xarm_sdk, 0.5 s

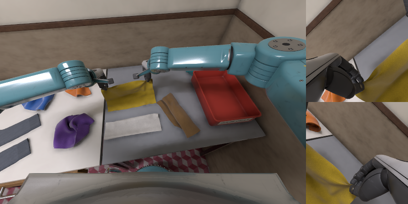R 560 28 119, 3 5 -100, 96 27 4, 0, tips 15 41 123, 20 55 125, 4 56 124. L 505 227 120, 4 -3 -100, -97 -23 -3, 0, tips 15 -42 123, 21 -55 125, 4 -55 124. Base. Head 0 57. Camera 144 0 554, 54 0 -84, 0 -100 0
right.set_servo_cartesian([560.1, 27.6, 118.7, 177.8, -2.3, 105.7])
right.set_gripper_position(0)
right.move_thumb(15.1, 40.6, 122.6)
right.move_index(20.4, 54.7, 124.6)
right.move_middle(4.2, 56.0, 123.8)
left.set_servo_cartesian([505.4, 226.8, 119.6, -178.0, -2.4, -76.6])
left.set_gripper_position(0)
left.move_thumb(15.0, -41.5, 122.6)
left.move_index(20.5, -55.0, 124.6)
left.move_middle(4.3, -55.4, 124.1)
base.move(0.0, 0.0, 0.0)
head.move(0.0, 57.3)

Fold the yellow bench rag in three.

right.set_servo_cartesian([560.5, 27.2, 155.2, 178.2, -2.4, 103.8])
right.set_gripper_position(3)
right.move_thumb(15.7, 45.9, 120.7)
right.move_index(20.2, 49.9, 122.8)
right.move_middle(4.3, 55.1, 123.5)
left.set_servo_cartesian([512.2, 228.5, 157.0, -177.8, -2.4, -78.7])
left.move_thumb(16.2, -45.8, 121.3)
left.move_index(20.9, -50.5, 122.8)
left.move_middle(4.3, -55.0, 124.2)
base.move(-0.2, 0.1, 0.0)
